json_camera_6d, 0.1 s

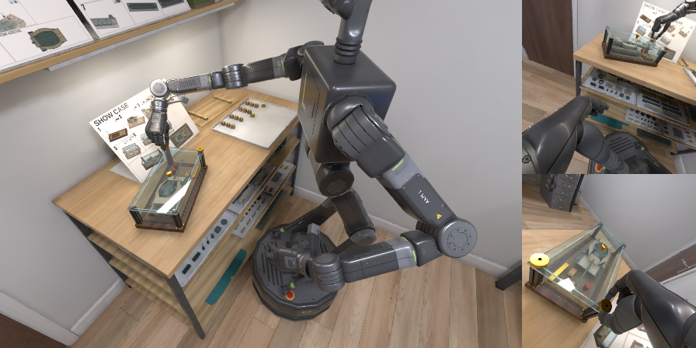R -401 -120 1085, -3 74 67, -9 67 -74, 12, tips 15 27 124, 16 63 126, 7 45 69, -10 41 62, -22 41 55. L 85 230 838, 13 -5 99, 98 -15 -14, 96, tips 15 12 123, 21 -106 124, 4 -106 125, -13 -107 122, -28 -104 102. Base. Camera 804, 1 -71 -70
{"right": {"position": [-0.401, -0.120, 1.085], "rotation": [0.995, 0.082, -0.048, -0.091, 0.667, -0.740], "gripper": 0.012, "thumb": [0.015, 0.027, 0.124], "index": [0.016, 0.063, 0.126], "middle": [0.007, 0.045, 0.069], "ring": [-0.010, 0.041, 0.062], "little": [-0.022, 0.041, 0.055]}, "left": {"position": [0.085, 0.230, 0.838], "rotation": [-0.157, -0.987, -0.028, 0.979, -0.152, -0.138], "gripper": 0.096, "thumb": [0.015, 0.012, 0.123], "index": [0.021, -0.106, 0.124], "middle": [0.004, -0.106, 0.125], "ring": [-0.013, -0.107, 0.122], "little": [-0.028, -0.104, 0.102]}, "base": [0.000, 0.000, 0.000]}

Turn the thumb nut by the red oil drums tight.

{"right": {"position": [-0.401, -0.120, 1.085], "rotation": [0.995, 0.082, -0.048, -0.091, 0.667, -0.740], "gripper": 0.017, "thumb": [0.015, 0.023, 0.123], "index": [0.015, 0.067, 0.125], "middle": [0.007, 0.045, 0.069], "ring": [-0.010, 0.041, 0.062], "little": [-0.021, 0.041, 0.055]}, "left": {"position": [0.085, 0.230, 0.838], "rotation": [-0.157, -0.987, -0.028, 0.979, -0.151, -0.138], "gripper": 0.096, "thumb": [0.015, 0.012, 0.123], "index": [0.021, -0.106, 0.124], "middle": [0.004, -0.106, 0.125], "ring": [-0.013, -0.107, 0.122], "little": [-0.028, -0.104, 0.102]}, "base": [0.000, 0.000, 0.000]}
